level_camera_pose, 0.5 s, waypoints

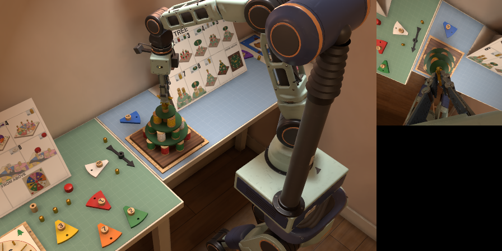R -80 898 1059, 1 100 0, 12 0 99, 12. Base. Camera 1125, 0 70 71, 100 0 0
R480725515501600500512500599012 B500500500

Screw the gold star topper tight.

R480725515501600499415501553068
